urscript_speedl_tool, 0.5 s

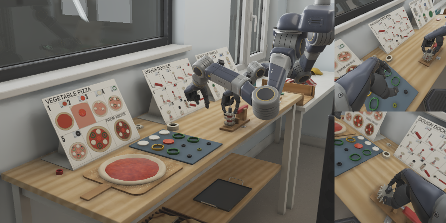R 304 621 1947, -7 96 -29, -95 3 31, 20, tips 16 20 125, 15 68 126, 7 44 67, -10 42 60, -21 41 55. L 149 515 1718, 29 94 18, 54 0 -84, 32, tips 15 -14 124, 15 -79 125, 6 -43 74, -10 -40 66, -22 -39 59. Base. Camera 713, 0 31 95, 100 0 0

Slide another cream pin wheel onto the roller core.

speedl(in_tool([0.000, 0.000, 0.000, 0.00, 0.00, 0.00]), a=5) # right
rq_move(190) # right
set_thumb([-0.002, -0.019, 0.002]) # right
set_index([-0.001, 0.017, 0.002]) # right
set_middle([0.000, 0.000, 0.000]) # right
set_ring([0.000, 0.000, 0.000]) # right
set_little([0.000, 0.000, 0.000]) # right
speedl(in_tool([0.000, 0.000, 0.000, 0.00, 0.00, 0.00]), a=5) # left
rq_move(171) # left
set_thumb([0.000, 0.000, 0.000]) # left
set_index([0.000, 0.000, 0.000]) # left
set_middle([0.000, 0.000, 0.000]) # left
set_ring([0.000, 0.000, 0.000]) # left
set_little([0.000, 0.000, 0.000]) # left
set_base([0.000, 0.000, 0.000])
